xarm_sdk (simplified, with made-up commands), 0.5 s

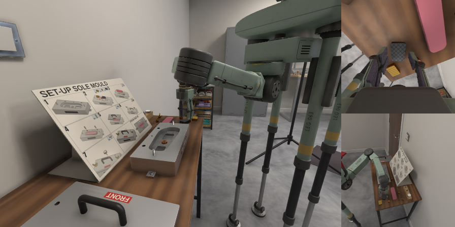R 413 -298 846, 0 0 -100, 34 -94 0, 52. Base. Camera 826 409 1109, -40 -87 -29, -90 43 -4
arm.set_servo_cartesian([413.4, -297.9, 845.9, -179.8, -0.1, 20.2])
arm.set_gripper_position(370)
base.move(0.0, 0.0, 0.0)

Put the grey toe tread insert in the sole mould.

arm.set_servo_cartesian([412.7, -298.7, 829.5, -179.8, 0.0, 19.8])
arm.set_gripper_position(87)
base.move(-0.1, -0.1, 0.0)
